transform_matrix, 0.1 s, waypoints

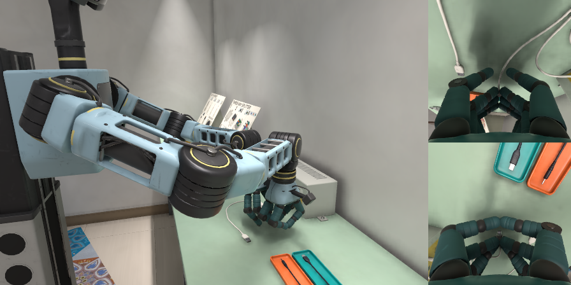R 533 -168 31, 0 0 -100, -93 -35 0, 0, tips 19 -6 108, 19 7 108, -19 8 109, -19 -8 109. L 515 -119 34, 15 -39 -91, 93 36 0, 19, tips 19 18 131, 19 -17 131, -19 -9 129, -19 8 128. Base. Camera 230 -763 430, 21 95 -25, 97 -22 -3
right matrix: 0.355 -0.935 -0.001 0.533 -0.935 -0.355 0.001 -0.168 -0.001 0.001 -1.000 0.031; gripper: 0.000; thumb: 0.019 -0.006 0.108; index: 0.019 0.007 0.108; middle: -0.019 0.008 0.109; ring: -0.019 -0.008 0.109
left matrix: -0.324 0.934 0.149 0.515 0.848 0.357 -0.393 -0.119 -0.420 -0.001 -0.908 0.034; gripper: 0.019; thumb: 0.019 0.018 0.131; index: 0.019 -0.017 0.131; middle: -0.019 -0.009 0.129; ring: -0.019 0.008 0.128
base: 0.000 0.000 0.000

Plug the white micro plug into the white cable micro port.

right matrix: 0.352 -0.936 0.004 0.533 -0.936 -0.353 -0.002 -0.167 0.003 -0.003 -1.000 0.031; gripper: 0.004; thumb: 0.019 -0.012 0.108; index: 0.019 0.011 0.108; middle: -0.019 0.011 0.108; ring: -0.019 -0.010 0.108
left matrix: -0.334 0.930 0.155 0.515 0.841 0.368 -0.396 -0.119 -0.425 -0.002 -0.905 0.034; gripper: 0.020; thumb: 0.019 0.019 0.131; index: 0.019 -0.018 0.131; middle: -0.019 0.005 0.122; ring: -0.019 -0.004 0.122
